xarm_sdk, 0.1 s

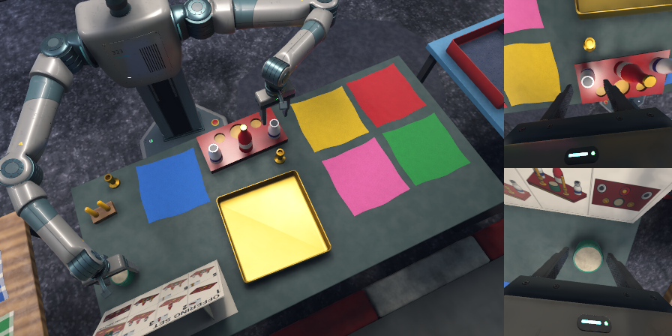R 773 -281 35, 0 0 -100, 12 -99 0, 94. L 405 407 162, 0 0 -100, 12 -99 0, 76. Base. Camera 1056 170 1274, -39 8 -92, 30 95 -4
right.set_servo_cartesian([773.4, -281.0, 35.2, -179.8, -0.3, 6.7])
right.set_gripper_position(626)
left.set_servo_cartesian([405.1, 407.1, 162.1, 179.7, 0.0, 6.7])
left.set_gripper_position(505)
base.move(0.0, 0.0, 0.0)

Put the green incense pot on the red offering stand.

right.set_servo_cartesian([773.6, -282.0, 35.2, -179.8, -0.3, 6.7])
right.set_gripper_position(586)
left.set_servo_cartesian([405.0, 407.1, 162.1, 179.8, -0.1, 6.7])
